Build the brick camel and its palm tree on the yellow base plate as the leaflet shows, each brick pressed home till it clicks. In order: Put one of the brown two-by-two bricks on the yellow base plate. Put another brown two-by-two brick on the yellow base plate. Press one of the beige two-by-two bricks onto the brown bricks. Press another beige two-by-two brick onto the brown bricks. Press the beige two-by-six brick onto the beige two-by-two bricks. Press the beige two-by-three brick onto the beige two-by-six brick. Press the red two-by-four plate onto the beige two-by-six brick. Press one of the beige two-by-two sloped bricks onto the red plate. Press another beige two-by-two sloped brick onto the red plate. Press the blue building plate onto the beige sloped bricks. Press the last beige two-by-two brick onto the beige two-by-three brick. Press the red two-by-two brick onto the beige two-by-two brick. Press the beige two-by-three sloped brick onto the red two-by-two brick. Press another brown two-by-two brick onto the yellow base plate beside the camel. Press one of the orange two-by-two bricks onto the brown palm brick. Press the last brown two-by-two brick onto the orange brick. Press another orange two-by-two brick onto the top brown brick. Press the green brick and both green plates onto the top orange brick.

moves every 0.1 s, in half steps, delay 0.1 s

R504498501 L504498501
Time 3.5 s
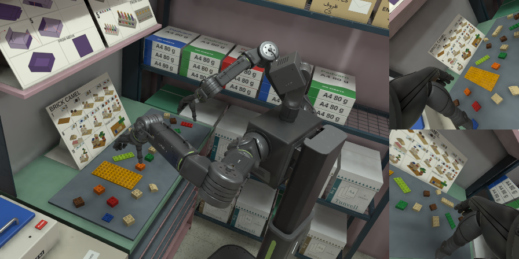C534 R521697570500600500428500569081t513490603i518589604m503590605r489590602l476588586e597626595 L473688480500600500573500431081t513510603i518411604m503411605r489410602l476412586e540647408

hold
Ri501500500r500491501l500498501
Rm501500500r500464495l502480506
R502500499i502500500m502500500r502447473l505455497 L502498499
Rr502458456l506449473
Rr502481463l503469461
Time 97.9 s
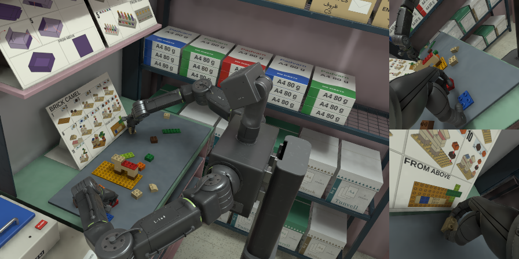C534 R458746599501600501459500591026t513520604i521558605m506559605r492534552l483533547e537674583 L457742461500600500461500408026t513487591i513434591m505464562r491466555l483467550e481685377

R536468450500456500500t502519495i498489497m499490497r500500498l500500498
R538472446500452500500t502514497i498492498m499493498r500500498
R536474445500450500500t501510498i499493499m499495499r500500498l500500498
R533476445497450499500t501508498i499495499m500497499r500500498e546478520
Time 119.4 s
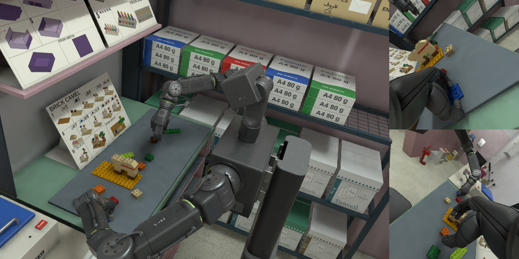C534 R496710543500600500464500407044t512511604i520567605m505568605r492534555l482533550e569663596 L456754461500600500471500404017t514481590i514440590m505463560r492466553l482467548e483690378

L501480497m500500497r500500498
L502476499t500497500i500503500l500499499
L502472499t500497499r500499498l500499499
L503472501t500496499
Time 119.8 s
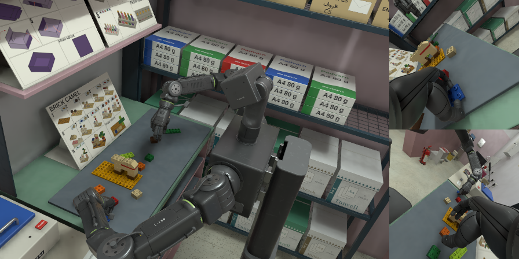C534 R496710542500600500464500407044t512511604i520567605m505568605r492534555l482533550e569663596 L456751461500600500471500404016t514481591i514441591m505463556r492466551l482467546e483689377

L503472501t501496499i501503499
L502476499m500500499
L502482499
hold
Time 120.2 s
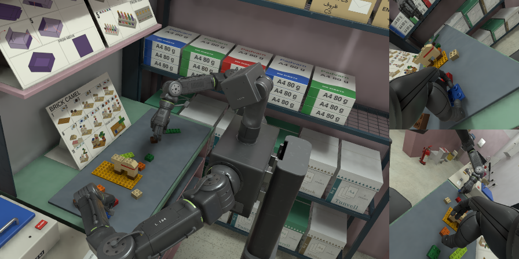C534 R496710543500600500464500407044t512511604i520567605m505568605r492534555l482533550e569663596 L456746461500600500471500404016t514481591i515441591m505463556r492465550l482466545e483687376

hold
hold
hold
L504494511
L508488526
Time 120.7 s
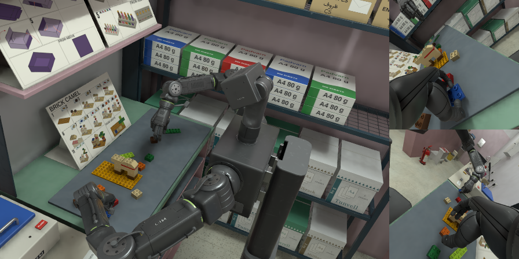C534 R496710543500600500464500407044t512511604i520567605m505568605r492534555l482533550e569663596 L456746461500600500471500404016t514481591i515441591m505463555r492465550l482466545e483687376

L511478547500502500500
L515470567e468498546
L519460586500504500500e459496562
L523454602500504500500e456496576
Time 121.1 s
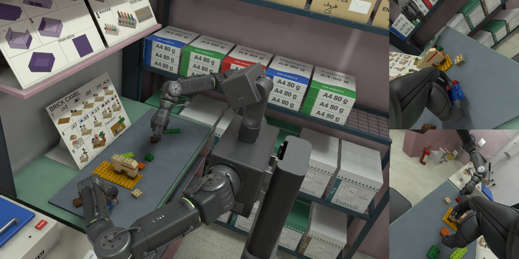C534 R496710542500600500464500407044t512511604i520567605m505568605r492534555l482533550e569663596 L458742470500600500470500405016t514481591i515441591m505463555r492465550l482466545e480687380

L524450611500504500500e454494588
L524450615500504500500
L525450617500506500500
L527452616
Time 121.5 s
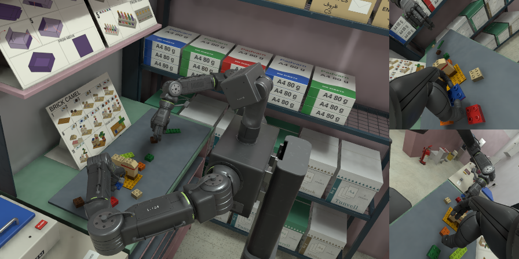C534 R496710543500600500464500407044t512511604i520567605m505568605r492534555l482533550e569663596 L461734489500600499468500405016t514481591i515441591m505463555r492465550l482466545e472686394

L526452619501504502500
L527456616501504502500
L525464608503504501500e486484605
L520476592503504501500
